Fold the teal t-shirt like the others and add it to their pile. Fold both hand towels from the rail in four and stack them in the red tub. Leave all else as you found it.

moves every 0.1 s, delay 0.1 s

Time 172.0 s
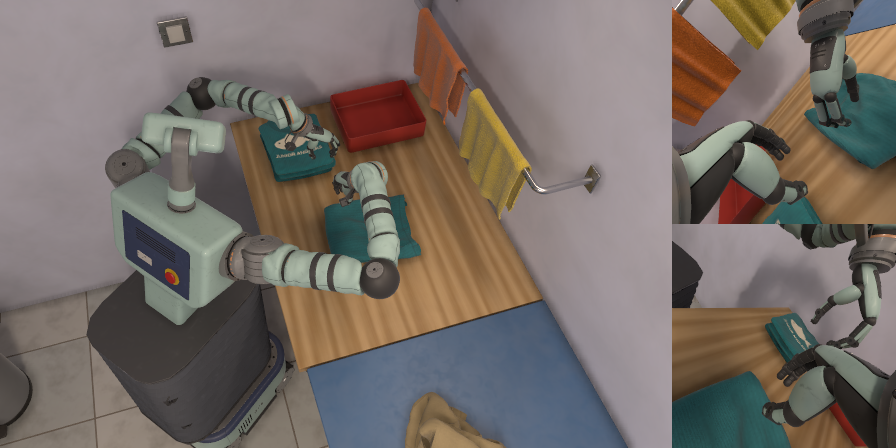C555 R504832507500600500448500585033t512517604i518562605m503562605e521789415 L490818534499600500402500480040t513487604i518435605m504434605e404790567

R505498486500503500500 L509498488500504499500 B499499518
R505498486500503500500 L508498487500503499500 B499500517
R505499487500503500500 L507498489500503500500 B499500516
R505499489500503500500 L507499490500503500500 B500499516
R504498489499503500500 L507499490500503499500 B500499515
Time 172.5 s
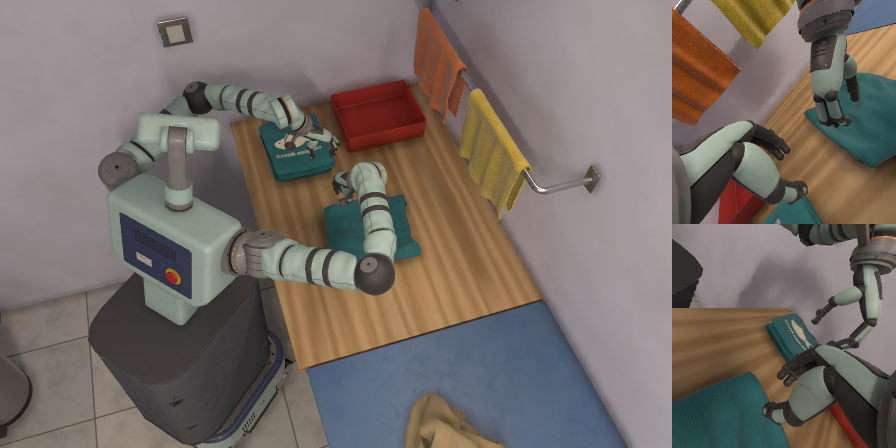C555 R504832507500600501447500585033t512517604i518562605m503562605e518785415 L489818534499600500402499480040t513487604i518435605m504434605e402791563

R505498489499503500500 L507499490500503499500 B499500514
R504498489500503500500 L506498491500503500500 B499500513
R502498490500503500500 L504497491 B500500512
R503499491500502500500 L505498492500502500500 B500499511
R503499492500502500500 L505500493 B500499511
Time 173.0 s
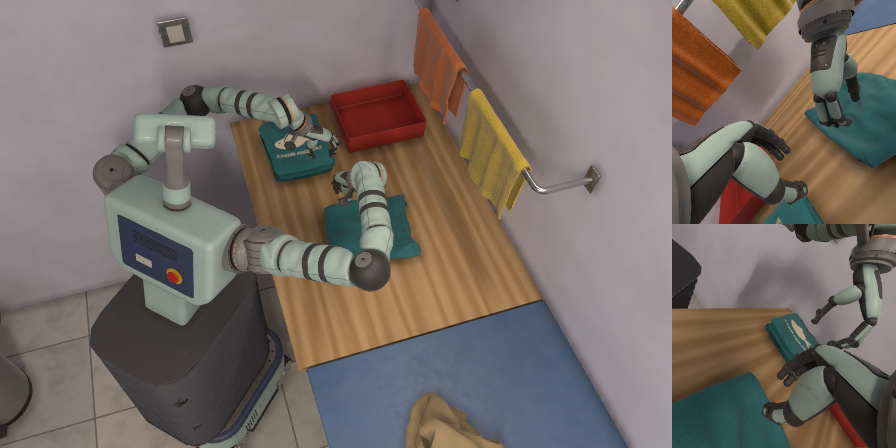C555 R504832507500600500448500585033t512517604i518562605m503562605e516781416 L489818534499600500402499480040t513487604i518435605m504434605e401791559

R503498493 L505499494500502499500 B500500510
R502498493500502499500 L503498494500502499500 B499500508
R501498494 L501498495500502500500 B499500507
R501498494500501500500 L501498494 B500500507
R501498495 L502498496 B500500506
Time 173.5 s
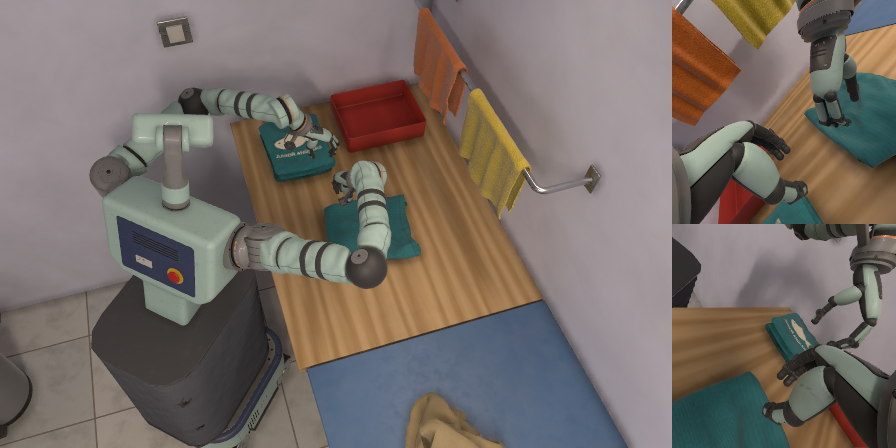C555 R504832507500600500448500585033t512517604i518562605m503562605e514779416 L489818534500600500402500480040t513487604i518435605m504434605e400791557

R501499497500501500500e500504499 L502499498500501500500 B500500504
R500498497 L501499497 B500500503
R499498498 L500498497 B500500503
R499498498
hold
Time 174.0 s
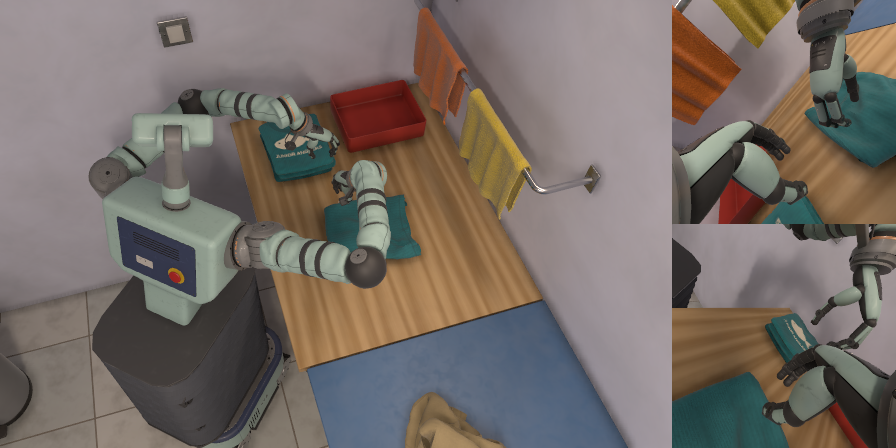C555 R504832507500600500447500585033t512517604i518562605m503562605e513780416 L489818534499600500402499480040t513487604i518435605m504434605e399792556

hold
hold
R496506500500493500500t500499500i500501500m500501500 L494500499500496500500
R493513501500487500500t500498500 L489501498500491500500
R493514501500485500500 L488502498500490500500
R493514501500484500500i500502500m500501500 L488502499500490500500t500501500i500499500
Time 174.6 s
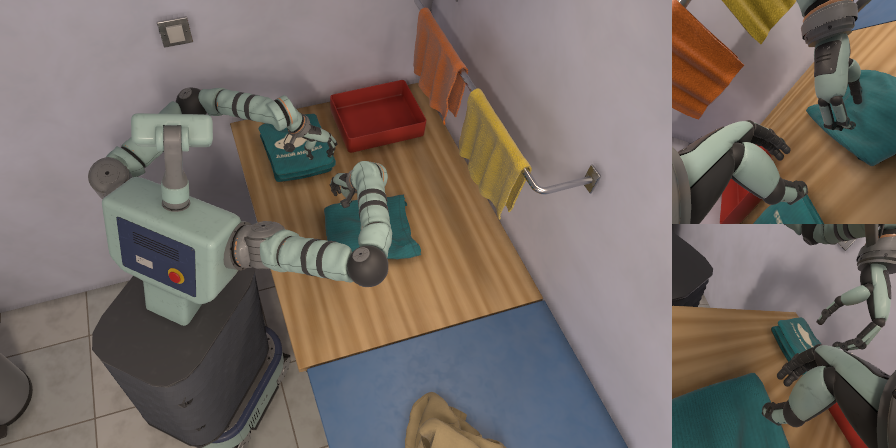C555 R503835507500600500439500579035t512516604i518563605m503563605e515781418 L487819534499600500404499473040t513487604i518435605m504434605e398790557

R493514501500484500500m500501500 L487502499500490500500
R494513501500485500500t500498500m500502500 L488501498500490500500
R494512501500485499500 L488501498500490500500
R494510501500484499500i500501500 L488501498500490500500
R494509501500484500500m500501500 L488502498500490500500
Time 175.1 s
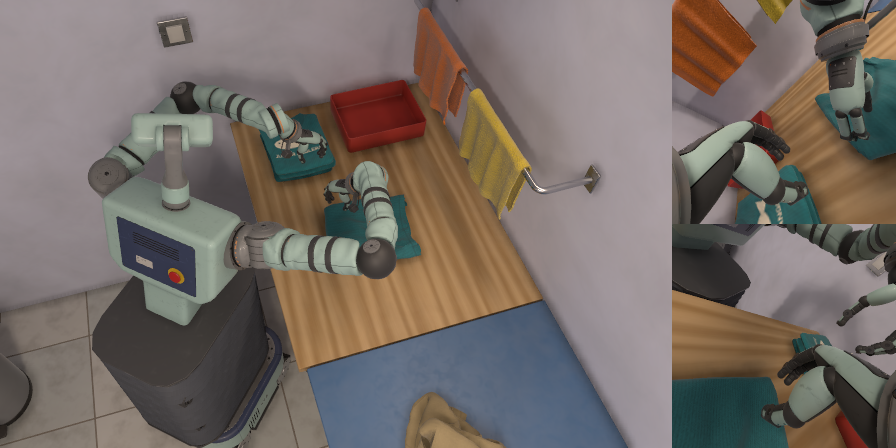C555 R500844508500600500418500558038t512514604i518565605m503565605e520785426 L481821533500600500411500455041t513487604i518434605m504434605e395786558

R495509501500485500500 L488502498500490500500
R496509500500487500500 L488502498500490500500
R496508500500488500500t501499500i500501500 L488501498500490500500
R496507501500489500500 L488501498500490500500
R495506501500489499500 L488501499500490500500
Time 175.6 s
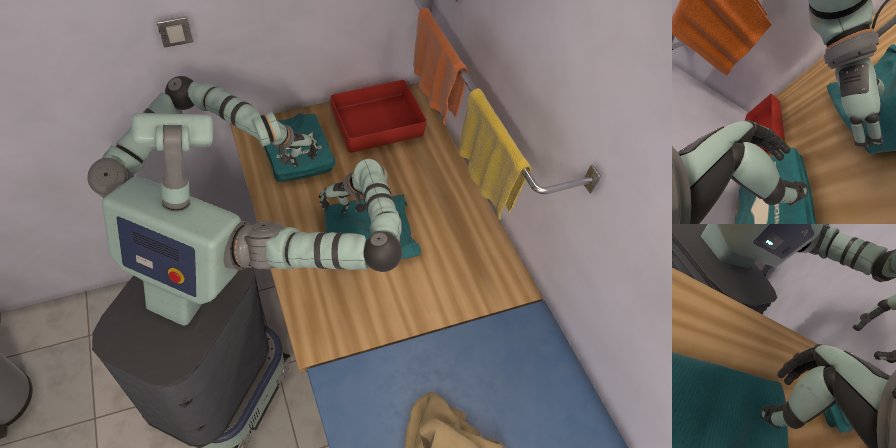C555 R498850509499600500406499533040t512513604i518565605m503566605e524790433 L475823533500600500421500438041t513487604i518434605m504434605e393781558

R496506500500489499500 L488502499500490500500
R496506500500489500500m500501500 L488502498500490500500m500499500
R496505500500489500500 L488501498500490500500
R497504500500489500500 L488501498500490501500
R497503501500489500500 L488502498500490501500
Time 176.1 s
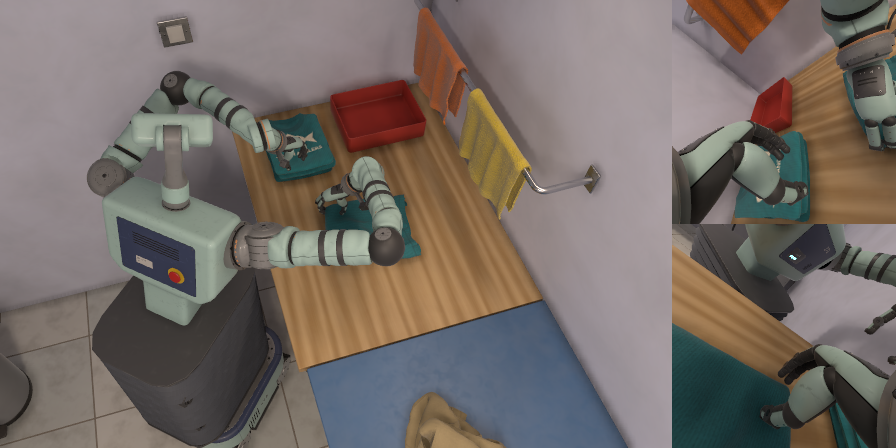C555 R496854509500600500401500512041t513513604i518566605m503566605e527794439 L469824532500600500435500424041t513488604i518434605m504434605e391775556

R497503501500490499500 L488502499500491500500
R498501500500494499500 L492500499500495500500
hold
hold
R499498499500500500500
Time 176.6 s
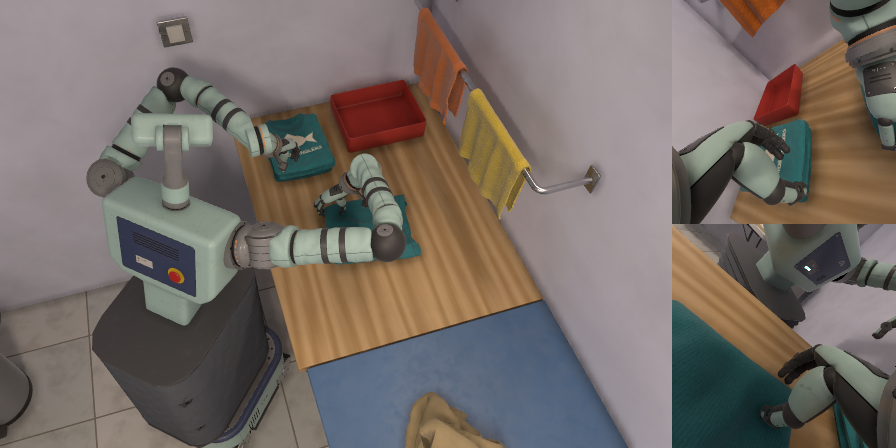C555 R495856510500600500400500498041t513513604i518566605m503567605e528796443 L465826532500600500445500417041t513488604i518434605m504433605e391771554

hold
hold
R498498500 L498499500
R497498500 L497499500
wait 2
R499499500
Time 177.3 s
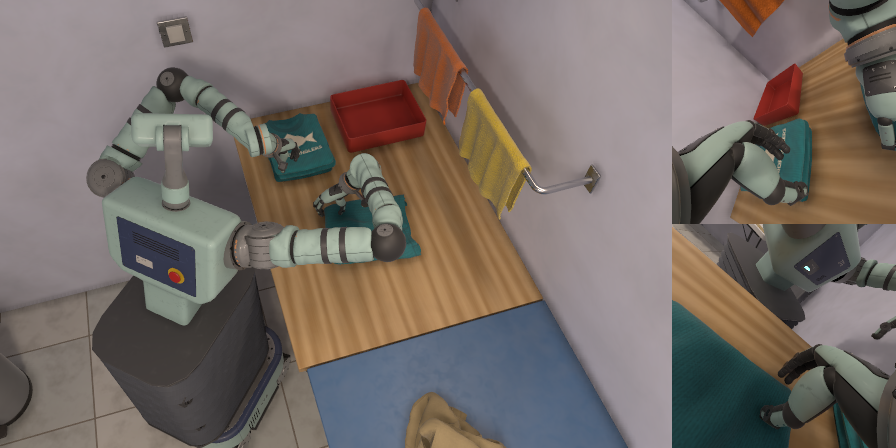C555 R495856510500600500400500498041t513513604i518566605m503567605e528796443 L465826532500600500444499417041t513488604i518434605m504433605e390771554

hold
R499500500
R498502499
R498505499
R499506500
R499506500
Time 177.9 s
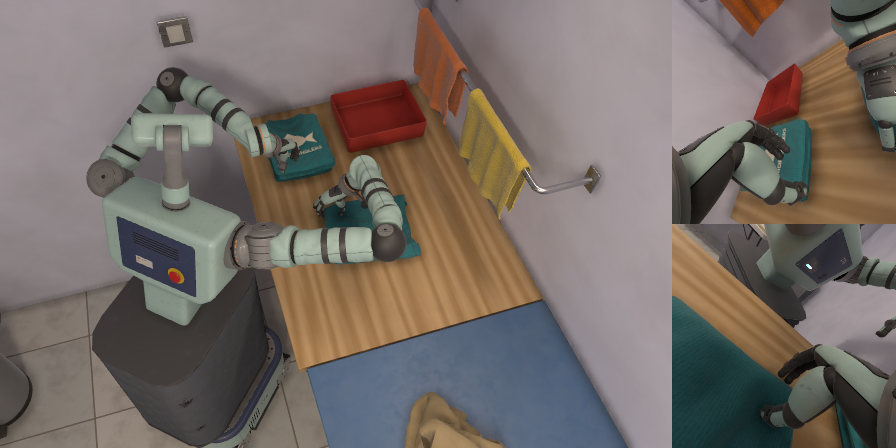C555 R495858510500600500400500498041t513513604i518566605m503567605e528797444 L465826532500600500444499417041t513488604i518434605m504433605e390771554

R498506500 L499498500
R498506500
R499506499
R499505499
hold
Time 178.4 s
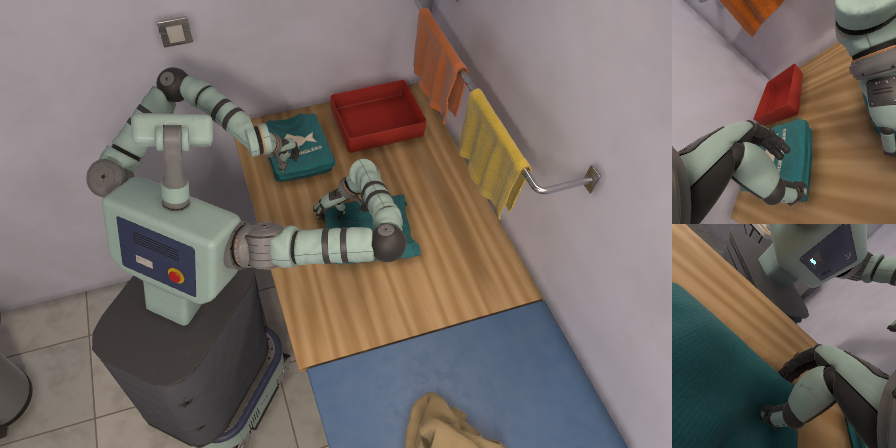C555 R495862510500600500400500498041t513513604i518566605m503567605e528799444 L465826532500600500444499417041t513488604i518434605m504433605e390771554

hold
Rt500499501
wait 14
Rt500498500
Rt500499500
Rt500502500i500498500m500499500
Rt501510499i500494500m500497500
Rt500501500i500499500m500499500
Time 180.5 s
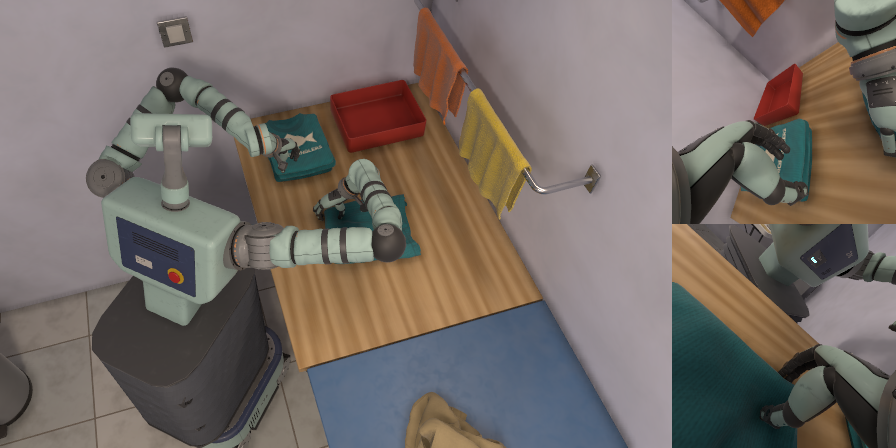C555 R495862510501600500400501498041t513513605i518565605m503566605e528799445 L465826532500600500444499417041t513488604i518434605m504433605e390771554

Rt500508499i500496500m500498500
Rt500499500i500500501m500498500
Rt500507499i500495499
Rt501516497i500490498m500495499
Rt502522495i500487496m500494498
Rt502521495i500489497m500493498
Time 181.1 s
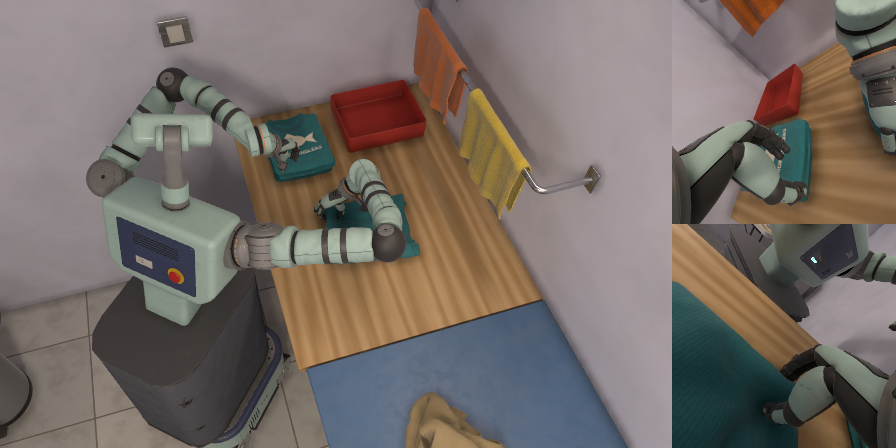C555 R495862510501600500400501498027t513520603i518556604m503562605e528799445 L465826532500600500444499417041t513488604i518434605m504433605e390771554

Ri500492498m500494499
Rt500504499i500497500m500497500
Rt500499501i500499501m500499501
Rt500498502i500500501
Rt499492503i500506502m500502501
Rt499491503m500500501
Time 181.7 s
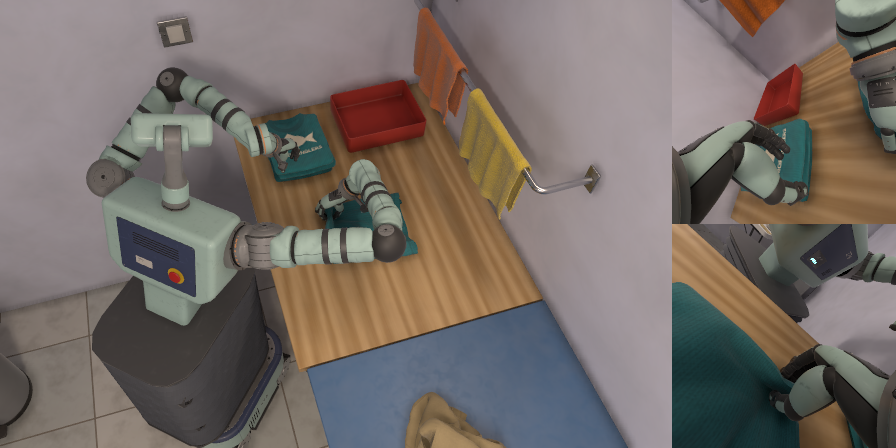C555 R495862510500600500400500498011t514531602i518551604m503556604e528799445 L465826532500600500444500417041t513488604i518434605m504433605e390771554

Rm500501501
Rt499495501i500501500
Rt500505499i499494499m500498499
Rt501513496i499489497m500495498
Rt502517494i499486496m500494498
Rm500495498
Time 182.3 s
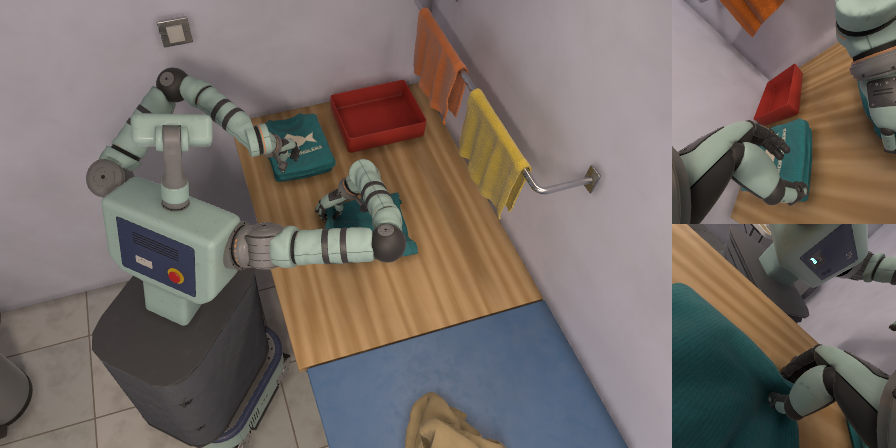C555 R495862510500600500400500498011t513530603i517552604m503555604e528799445 L465826532500600500444499417041t513488604i518434605m504433605e390771554

Rt502513495i500491497m500496499
Rm500496499
Rt502513495i500491497
Rt502514495i500490497m501496499
Rm501495498
Ri499489496m500495499
Rt501515494
Ri499488496m500495499
Rm500494498
Rt502516493i499488495
Ri499488495
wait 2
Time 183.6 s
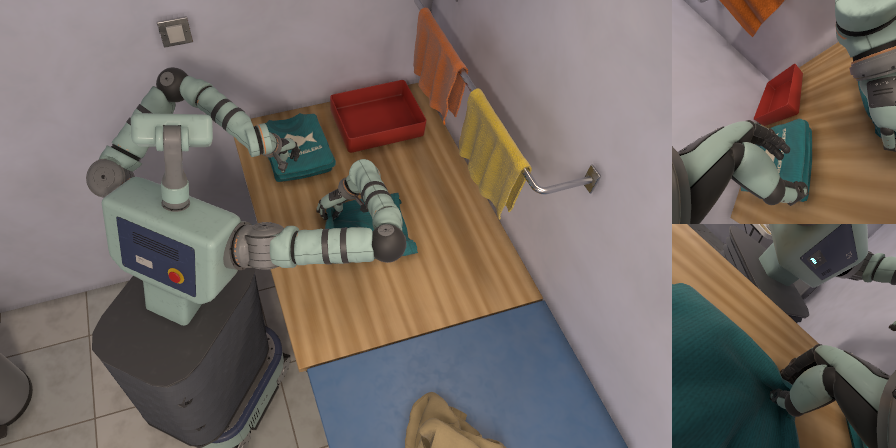C555 R495862510500600500400500498004t513533603i518549605m503551604e528799445 L465826532500600500444499417041t513488604i518434605m504433605e390771554

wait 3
R498499506500503500500
R497497512500506500500
R497496514500507500500t501517493
R498495515500508500500
R499495515501508500500e501500508
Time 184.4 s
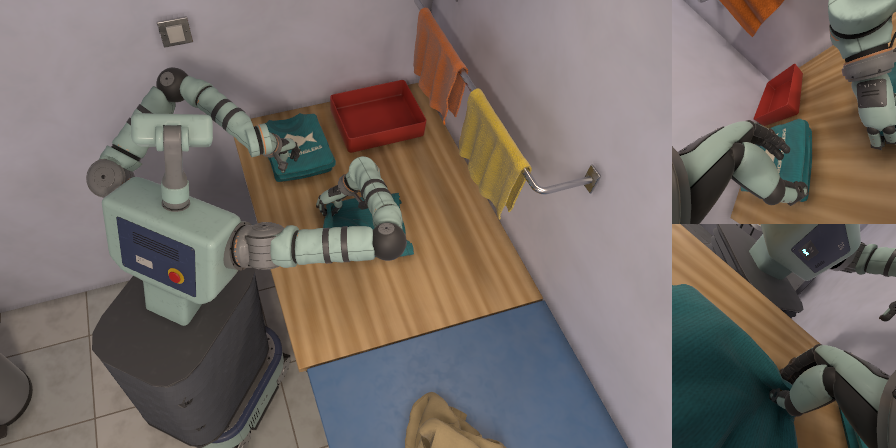C555 R494861514500600499400500505004t514534603i518549605m503551604e529800447 L465826532500600500444499417041t513488604i518434605m504433605e390771554

R499495513501507500500m501494498e500499508
R499495513500507500500
R500496513500507500500i499487495
R501498513500508500500
R501498513501508500500
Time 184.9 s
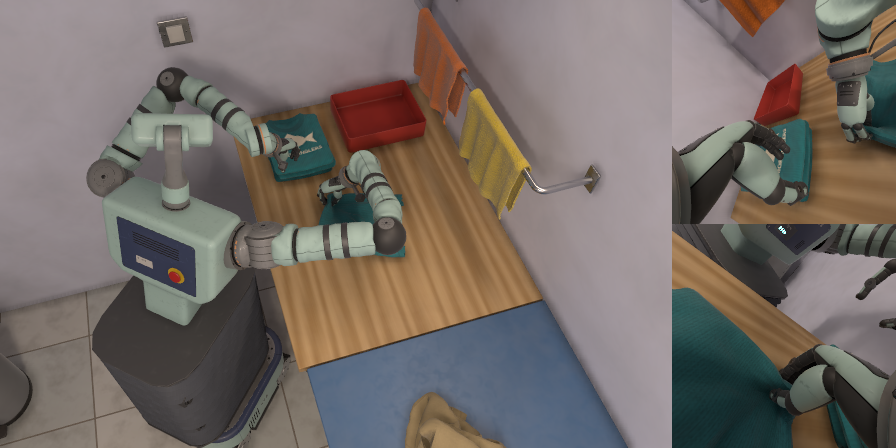C555 R495860522500600500402500519004t514534603i518549605m504551605e529800451 L465826532500600500444500417041t513488604i518434605m504433605e390771554

R502498513501509500500
R502498513500509499500
R503498513500509499500t502517493
R505499514500510500500
R505498513501510500500
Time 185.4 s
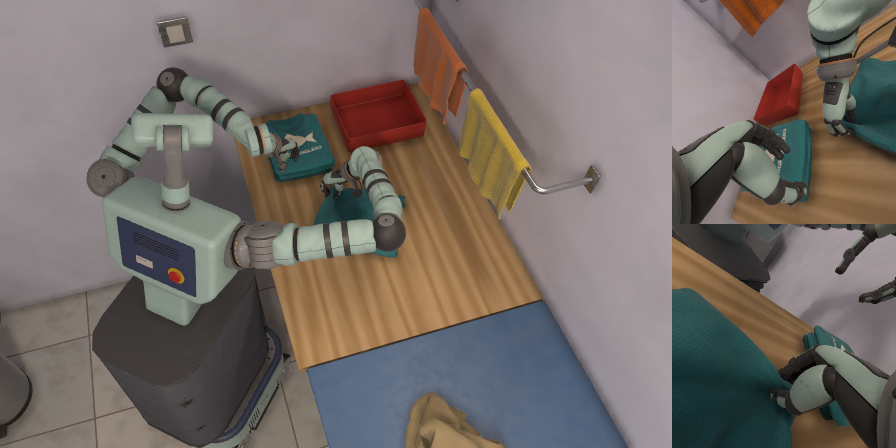C555 R497860530500600500406500535004t513534603i519548605m504551605e529801454 L465826532500600500444499417041t513488604i518434605m504433605e390771554

R506498513501510500500t502518492m500493497
R506498512500509500500
R506499511500509499500
R506499510500510499500
R507498509501510500500
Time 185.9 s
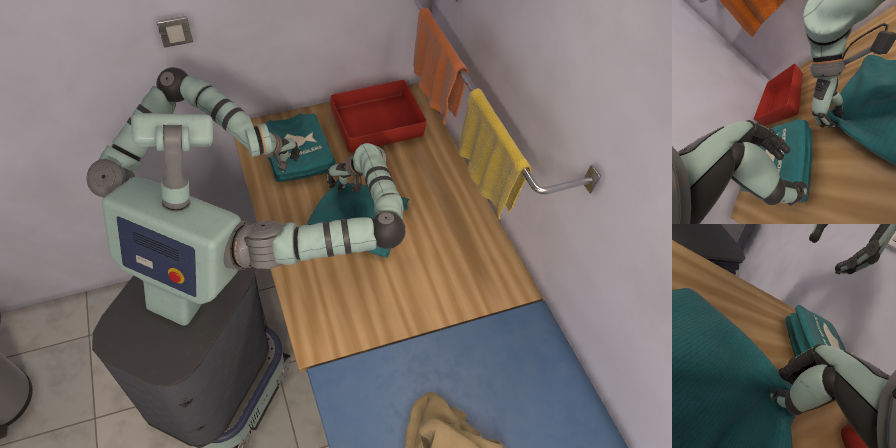C555 R501860537500600500415500552003t513534603i519548605m504551605e529802456 L465826532500600500444499417041t513488604i518434605m504433605e390771554

R508498508501510500500
R508498508500510500500
R507498508500509500500
R507499508500509499500
R508499507500510499500
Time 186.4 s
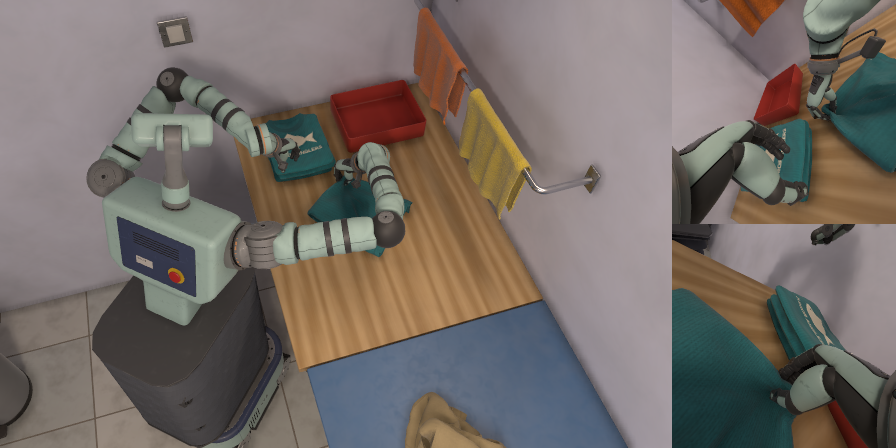C555 R506860542499600500426500567003t513534603i519548605m504551605e529802457 L465826532500600500444499417041t513488604i518434605m504433605e390771554

R509498506500510500500
R509498506501510500500
R508498506501509500500
R505498503500505500500
hold
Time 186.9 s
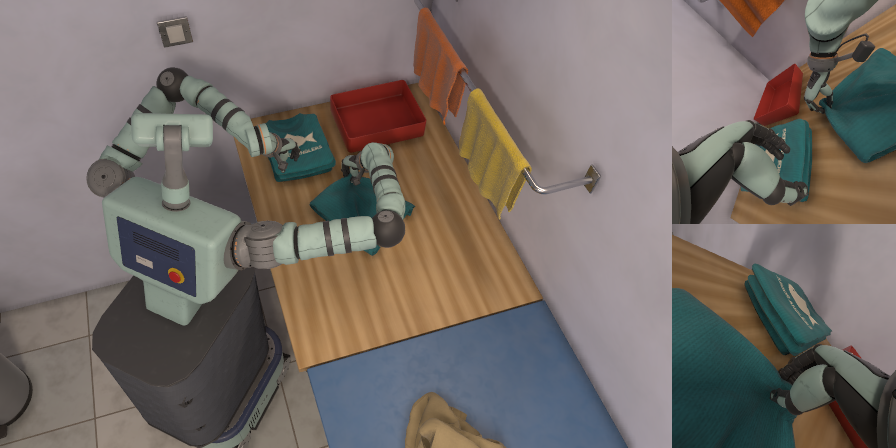C555 R511860546499600500440500580003t513534603i519548605m504551605e529802457 L465826532500600500444499417041t513488604i518434605m504433605e390771554

hold
hold
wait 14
R501498501500503499500 L504505499499497498500
R504498501500505499500e499496503 L510511500498493496500
R505498501500506500500 L512513500497492496500
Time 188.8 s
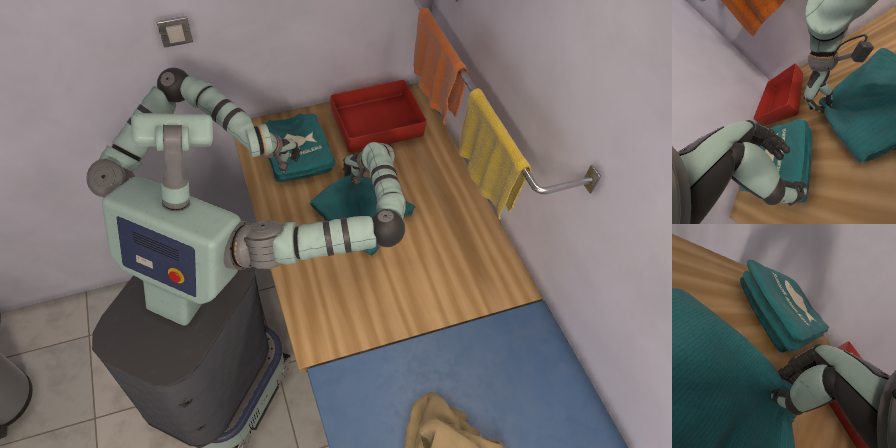C555 R512860547500600500442500581003t513534603i519548605m504551605e529802457 L466827532501600499446500416041t513488604i518434605m504433605e391772554

R505498501500506500500 L511513499497493496500e511514499
R505500501500506500500 L511514500498493496500e511517500
R506499502500506500500 L512513501498493496500e511514498
R506497502501505500500 L511512500497493496500
R505497501501505500500 L511512499497493496500
